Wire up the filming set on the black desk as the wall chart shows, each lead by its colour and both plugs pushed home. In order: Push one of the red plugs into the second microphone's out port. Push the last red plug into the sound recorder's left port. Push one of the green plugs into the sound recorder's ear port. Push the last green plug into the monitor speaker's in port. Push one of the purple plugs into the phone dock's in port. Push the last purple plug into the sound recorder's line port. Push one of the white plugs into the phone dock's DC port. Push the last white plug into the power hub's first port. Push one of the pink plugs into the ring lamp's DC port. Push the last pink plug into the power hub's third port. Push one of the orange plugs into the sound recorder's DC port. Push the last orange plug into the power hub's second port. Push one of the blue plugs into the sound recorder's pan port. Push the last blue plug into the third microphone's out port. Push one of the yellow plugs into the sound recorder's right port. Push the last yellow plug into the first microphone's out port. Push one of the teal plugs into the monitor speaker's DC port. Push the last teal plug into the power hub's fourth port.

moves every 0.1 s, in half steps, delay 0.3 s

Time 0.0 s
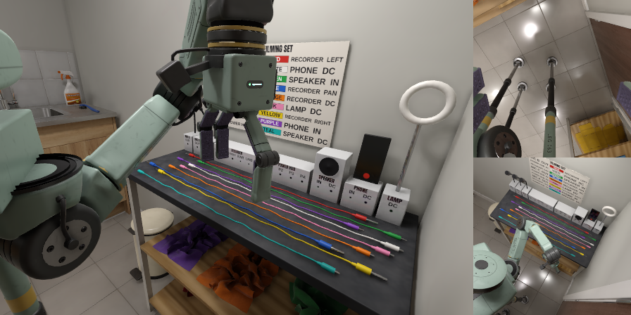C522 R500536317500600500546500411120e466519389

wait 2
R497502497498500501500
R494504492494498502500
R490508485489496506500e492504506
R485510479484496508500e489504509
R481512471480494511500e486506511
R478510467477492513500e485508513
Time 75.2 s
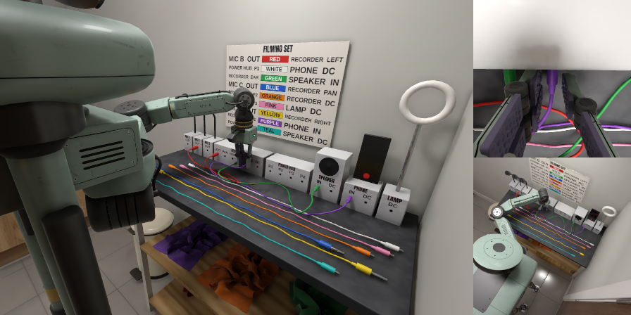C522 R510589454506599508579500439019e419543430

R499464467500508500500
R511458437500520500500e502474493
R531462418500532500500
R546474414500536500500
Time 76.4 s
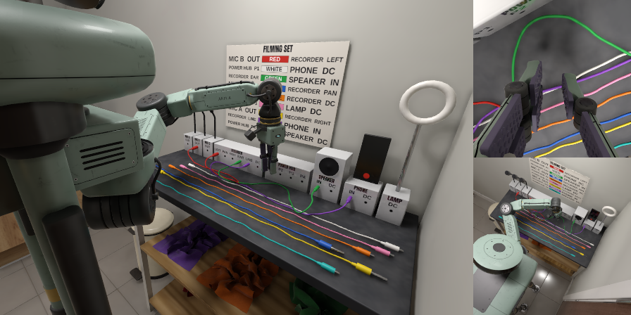C522 R532579420509599504539500408019e437537432

R576502431500538497500e588504491
R576502431500538497500e587506486
R576502428499538498500e592504480
R577502427500538500500e591504475
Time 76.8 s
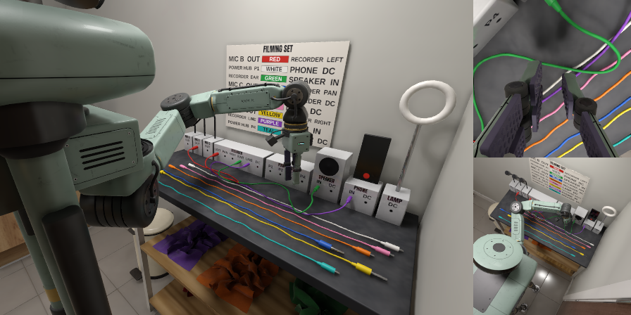C522 R548579405509600501513500401019e455537432

R576502428500538500500e589504470
R574504430500538497500e585504465
R574504430500536497500e584508461
R576504428500538497500e586508454
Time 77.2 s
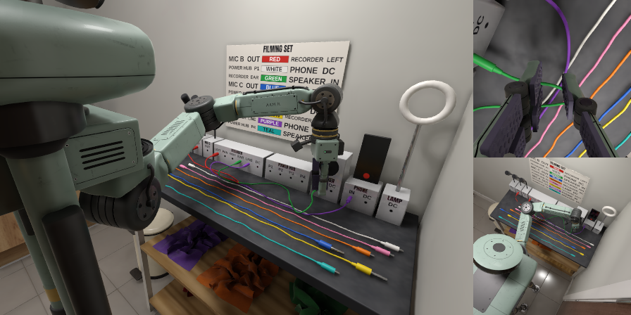C522 R564580391509600498485500401019e474538428

R574510430499536498500e579508451
R575520427499536498500
R568530432500532497500
R556540442502526499500
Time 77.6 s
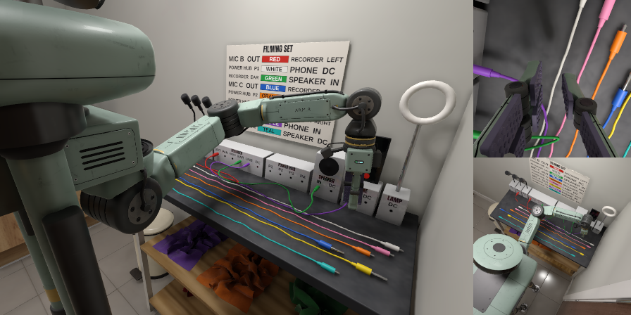C522 R579581376509600496459500409019e493539419

R539536459502516499500
R522524477500508497500
R509512492499504498500
hold
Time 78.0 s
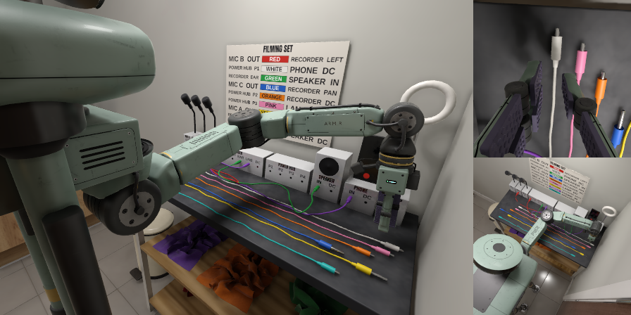C522 R593587362507600494440500420019e508543408

R502500499
hold
hold
R499512498
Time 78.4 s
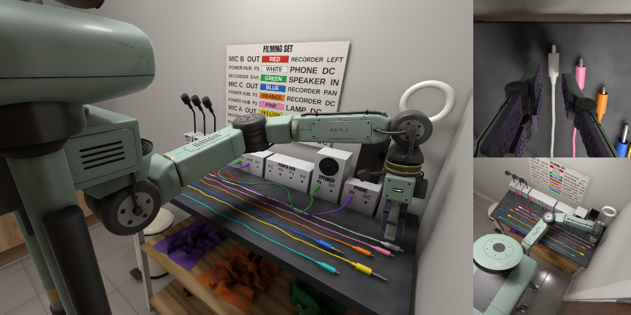C522 R594590360508599493438499421019e511545406

R497524497e498506504
R499534498e497508505
R499530498
R500524497
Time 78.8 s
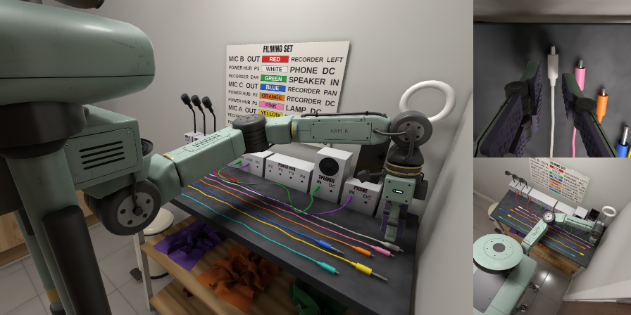C522 R594591360508599493438500421019e511546406

R502516499
hold
hold
R500502500500500500480
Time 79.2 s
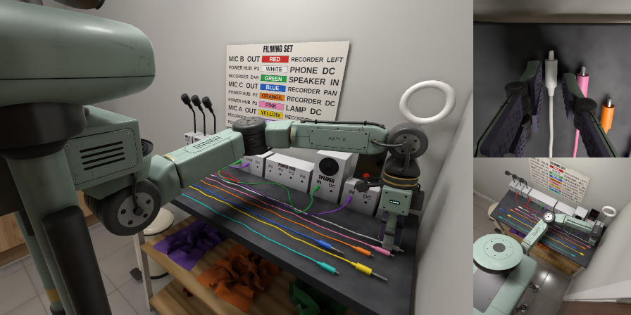C522 R594596360508599493438500421019e511548407

hold
hold
hold
hold
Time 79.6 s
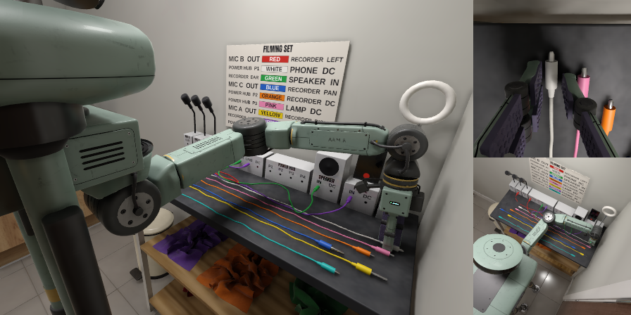C522 R595597360508599493438500421019e511548406

hold
hold
hold
hold
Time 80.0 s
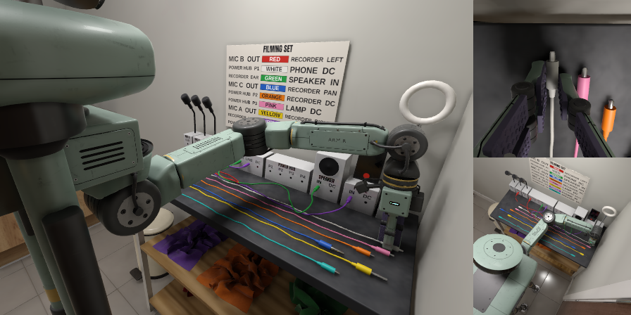C522 R595597360508599493438500421011e511548407

hold
hold
R500502500
hold
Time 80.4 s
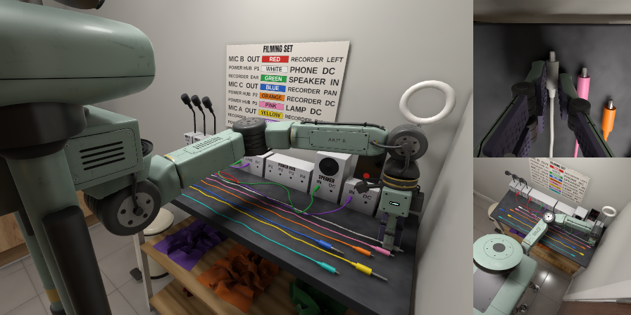C522 R594597360508599493438500421010e511548407

hold
R498484501
R497466503500496500500
R495448507500486500500
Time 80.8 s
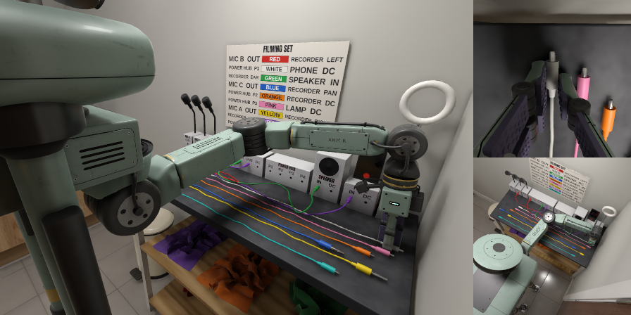C522 R594597359508599493438500421010e511548407

R493444508500476500500
R493446508500468500500e490462498
R495454507500464500500
R495460507500462500500
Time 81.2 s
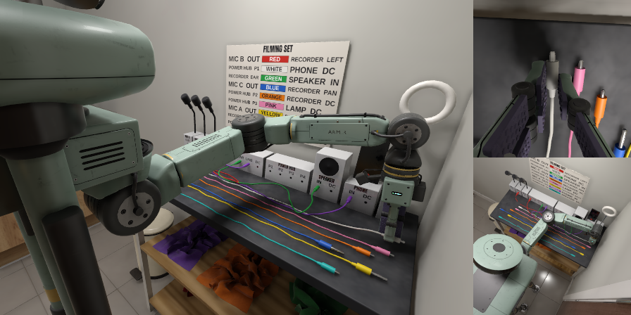C522 R594591360508599494441500419010e510546406

R495462507500464500500
R493460508500464500500
R492462506501464502500
R493464508500464500500e492470493
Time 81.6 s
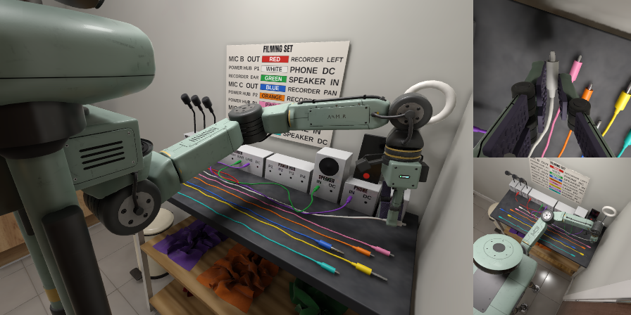C522 R593581361510599496464500407010e509539406

R495470507500462500500e492472493
R493480511500462500500e490478498
R493492511498464501500e493488501
R494506515500464500500e492496506
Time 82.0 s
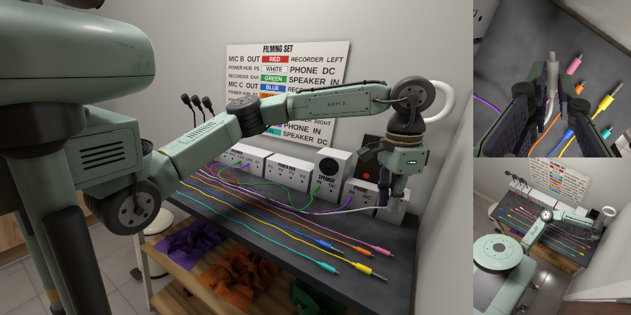C522 R591572363511599499493500400010e507534405

R493516516500464500500e493498508
R491522518500462500500e490498510
R491522518500464500500e490500510
R493524516500464500500e492502509
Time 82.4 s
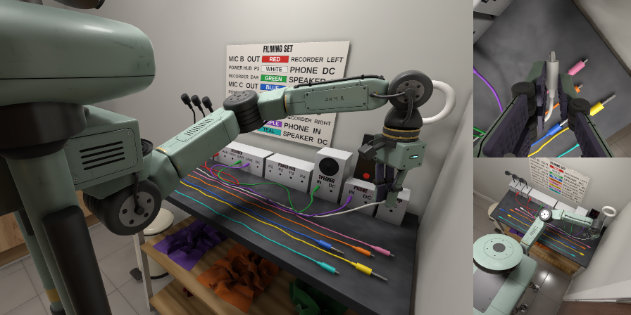C522 R590572366511599502520500402010e505531405

R494526518498464501500e493504508
R492526519498462501500e492502509
R491526518500462500500
R491526518500464500500
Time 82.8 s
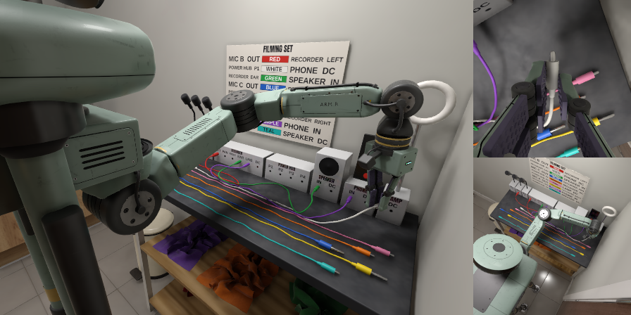C522 R588576369510599505545500411010e503531407

R494528521500464500500
R496532527500468500500
R497534531500474500500
R497526525500484500500
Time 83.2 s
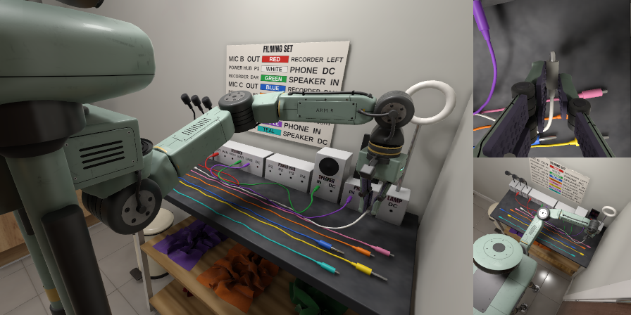C522 R586582373508599507567500426010e502531409

R498518517500492500500e495500504
R501508507
hold
R500498500500500500500
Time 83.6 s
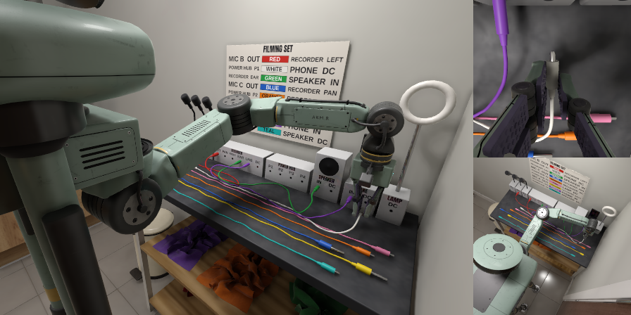C522 R586588379507599508578499438010e500534412

hold
R500500500
hold
R508500509
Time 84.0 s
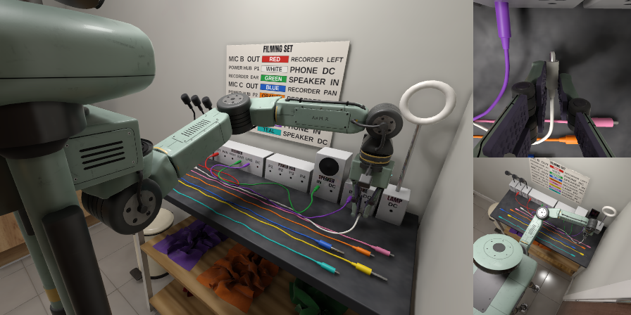C522 R586589379506599508579500438010e500533412

R519500523500498500500
R524500532
R524502532
R521500526
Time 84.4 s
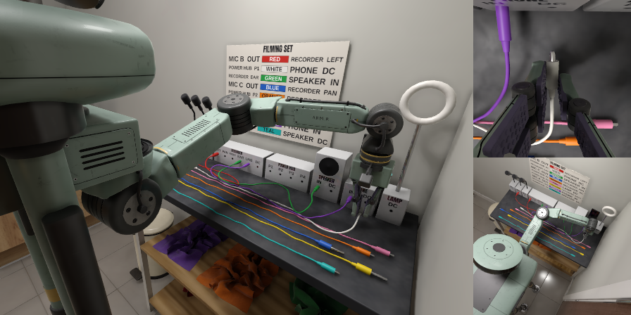C522 R587588381507599508579500438010e500534412

R515500519
R511500514
R510500512
R511500514
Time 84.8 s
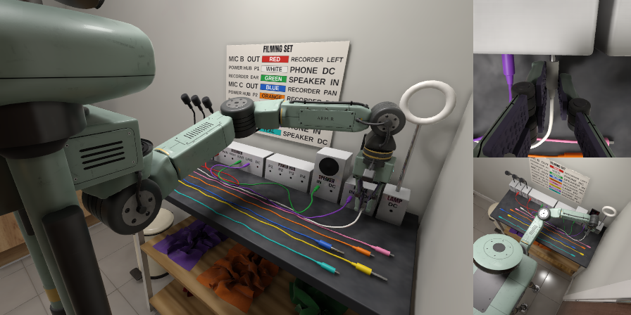C522 R592589387506600508579500439010e502536411

R514502517
R514502517
hold
R505502506
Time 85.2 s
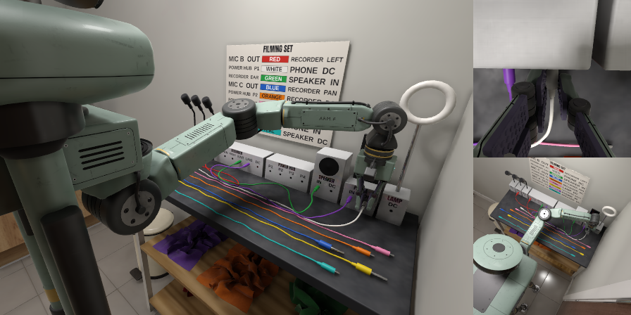C522 R593589388505600507579500439010e503537410

R500502500e491488502
R497502497e496490501
hold
hold
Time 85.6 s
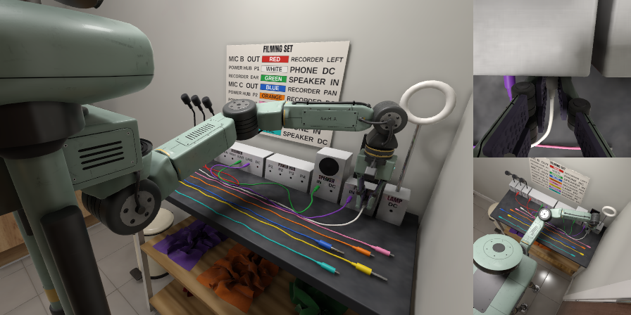C522 R593589389506600507579500439010e504537410

R499500498500500500510
R499500498500500500509
hold
hold
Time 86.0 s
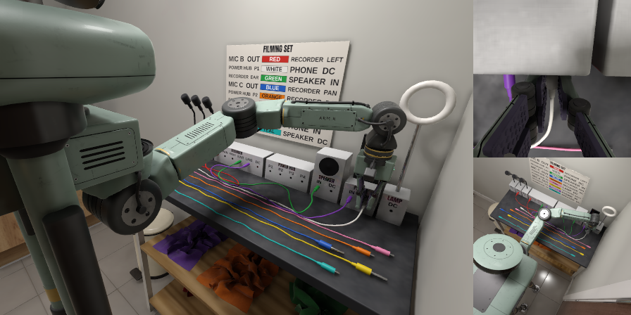C522 R593589389507599508579500439010e503536410

R497498500
R493484495
R482470491500496500500
R454460494500488500500
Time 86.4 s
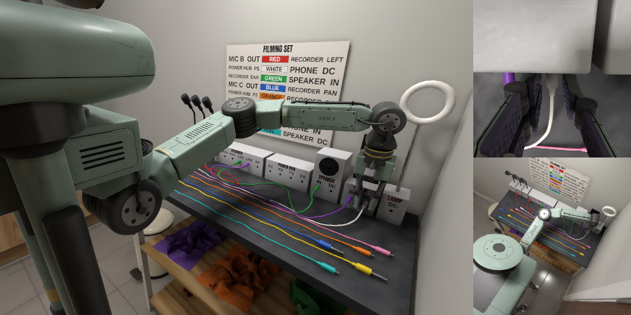C522 R593589389507599508579500439020e503536410

R424460502498478501500
R406466517498472501500e428486545
R403478532498470501500e421496548
R402492548498470501500
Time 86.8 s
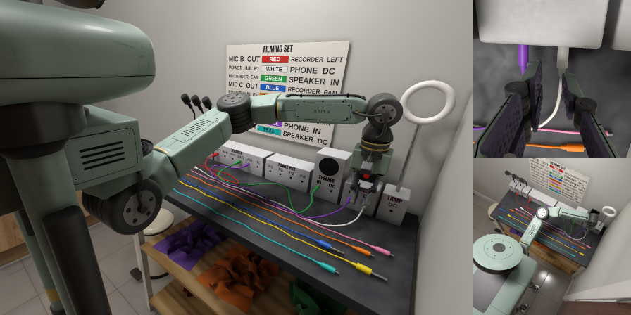C522 R586583387506599509583500444020e500533411

R404498557500470503500
R408500559500472503500
R408502561500472503500e403494530
R408504561498474501500e401494524
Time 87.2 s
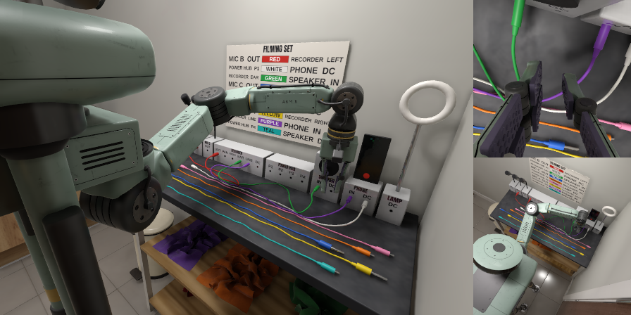C522 R566579395505599510593499462020e483530421

R407504563498472501500e400496519
R410502560498472501500e405500513
R411502562500472503500
R411502562500474503500
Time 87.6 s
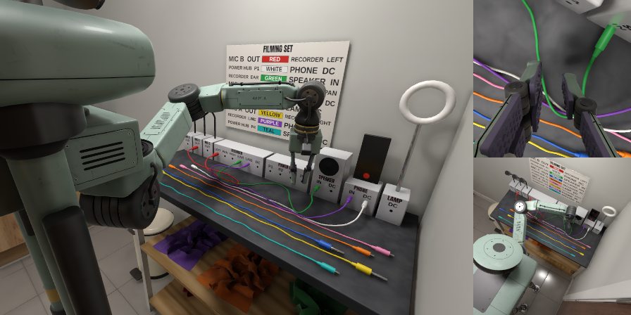C522 R547579407503599510598499481020e463529428

R408504561501474502500
R410504560500474500500e406504491
R410502560498472501500e411500485
R408502561500472503500
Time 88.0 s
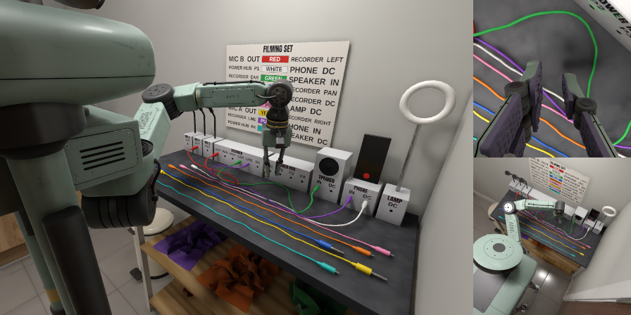C522 R528579420500599510600500501020e442530430

R408502561501472502500
R410502560500474500500
R408502561500472500500e423508472
R409502563500472503500e432502470
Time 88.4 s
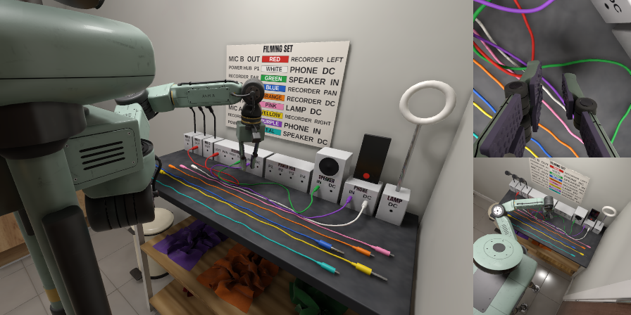C522 R509580433498599510598500521020e423532427

R409502563500472503500e439504469
R411504559501474502500e443494464
R410508560501474502500e448494465
R410514557501474502500e452504469
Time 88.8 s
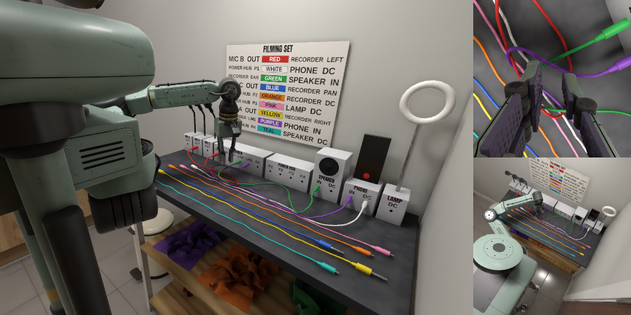C522 R490580446496600509592500540020e407534422

R414526556500474500500e456516474
R427536546500478500500e462520479
R442538534500484500500e473520486
R462528520501490502500
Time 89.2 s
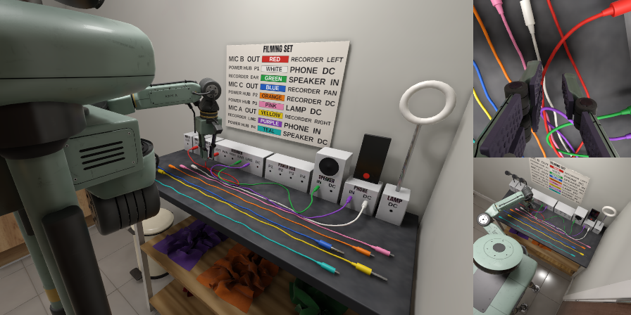C522 R471583458494599508582500557020e395534415

R479518512501494502500
hold
R498502501
hold
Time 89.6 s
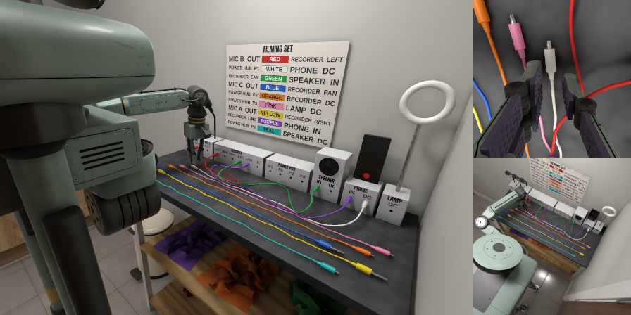C522 R460589464494600507576500565020e389538411

hold
R506504495500494500496
R510512490500488500500
R510524490500490500500
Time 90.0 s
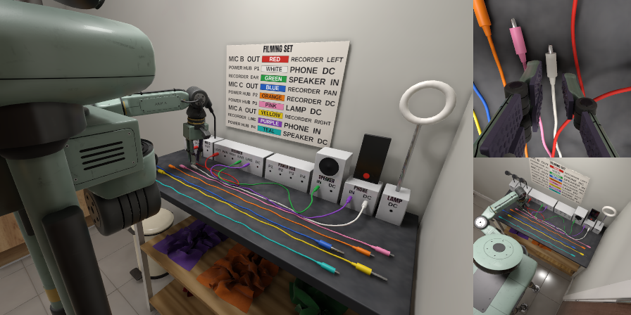C522 R460590465493599508576500565020e389539411

R505534493500494500500
R502532499
R498522501
R494510505
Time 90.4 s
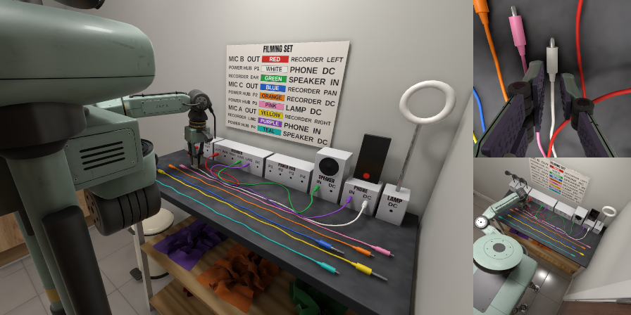C522 R461593463493599507571500570016e389539412

R491502508
R490502510
R493502508
hold
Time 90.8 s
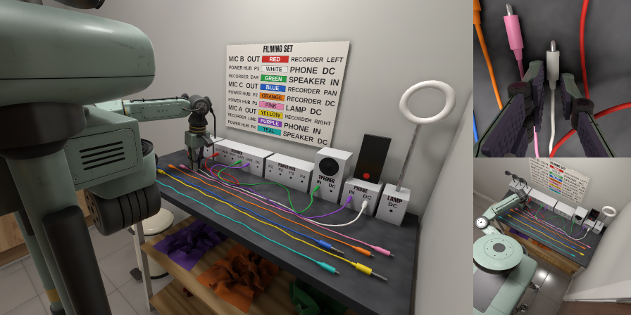C522 R461597464493599507571500570016e388542412

hold
hold
hold
R498504501500500500484
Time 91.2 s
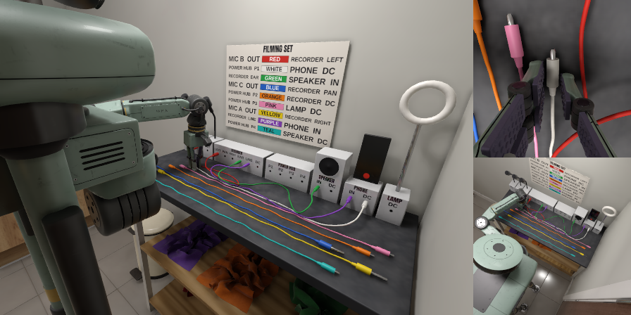C522 R460597465493599507571500570016e388542412

hold
hold
hold
hold
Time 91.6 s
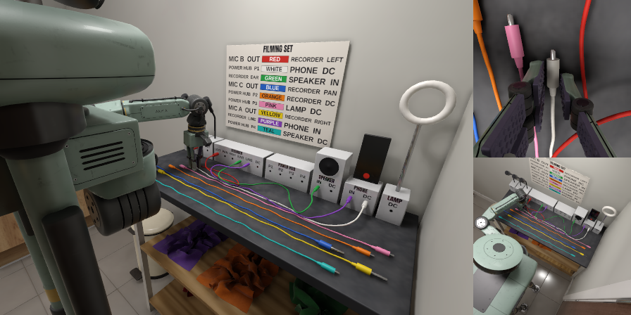C522 R459597465493600507571500570013e388543412

hold
hold
hold
R502484499e503484497
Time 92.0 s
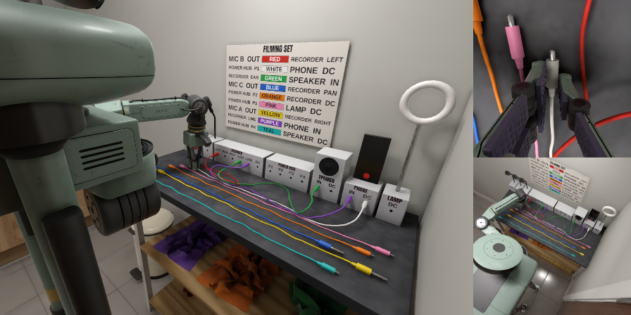C522 R459597465493600507571500570010e388543412

R505464496500502500500
R512446490500514500500
R520440486500526500500
R524442486500534500500
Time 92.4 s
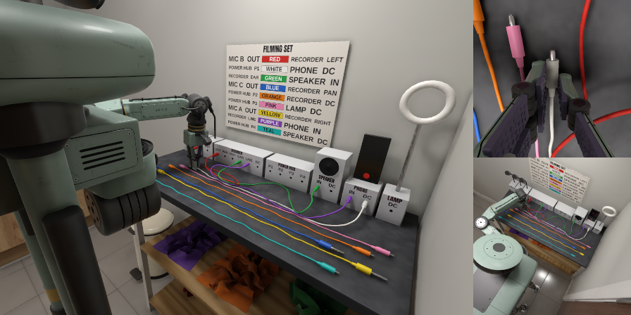C522 R460595465493599507571500570010e388542412

R523452484500536500500
R525456483500538500500e511482501
R525456483500538500500
R526456484500538500500
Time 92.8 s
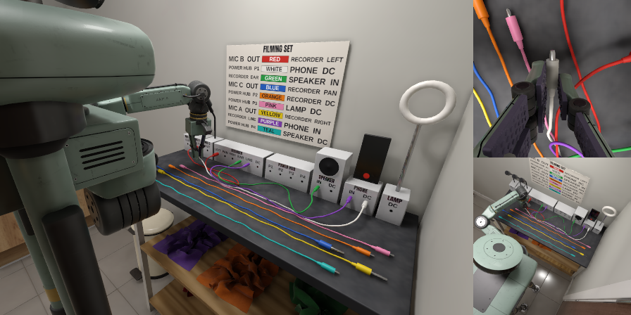C522 R464584462494599508583500556010e390537412

R527462483500538500500
R534470478500538500500
R543482473500538500500
R552496469500538500500e524498517
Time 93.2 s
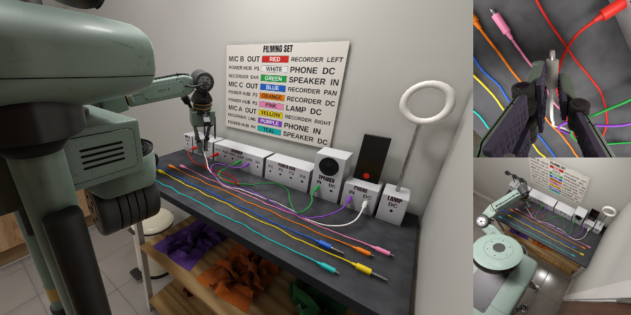C522 R468575459497599510594500534010e392534412

R561508464498538501500e528502521
R565520460499538498500e533508525
R571526458499538498500e537514529
R571528458499538498500e542514530
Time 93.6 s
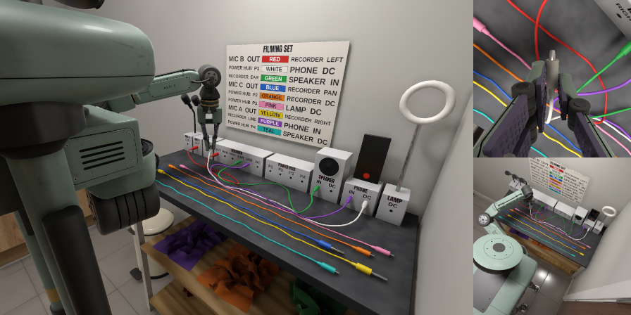C522 R478571452499599511600500503010e396534415

R573528457500538500500e545514530
R574530455500538500500e550512529
R574530455499538498500
R576530457499538498500
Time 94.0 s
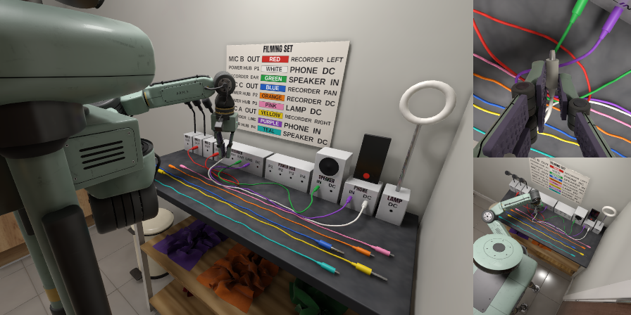C522 R491576445502600510598500479010e404536421

R580532456499536498500
R576532464502528499500e566510524
R569532470502518499500e561506518
R547522482499510498500e543506512
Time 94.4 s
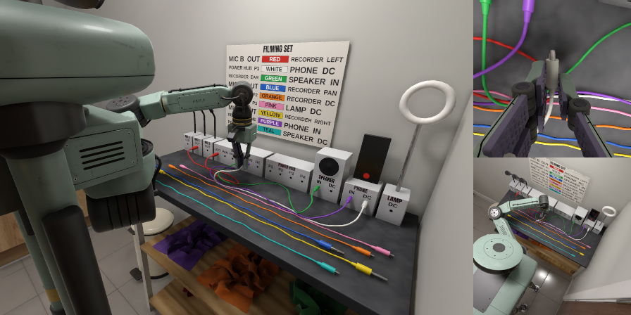C522 R509583435505600508587500450010e416539427

R527512491499504498500
hold
R502500499
R500500500
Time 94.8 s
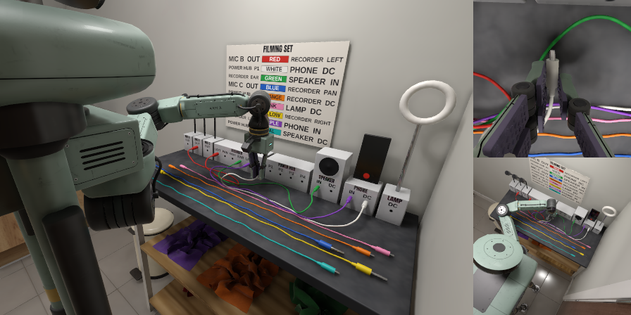C522 R521589429506600507580500440010e428541431

hold
R503500503
R510500515
R521500529
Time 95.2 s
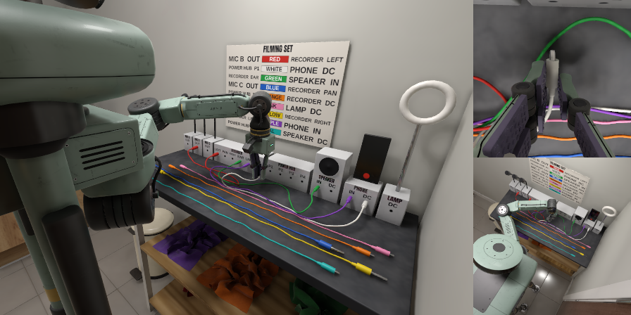C522 R522589429506600508580500440010e429541432

R525500534
R524500530
R518500522
R513500516
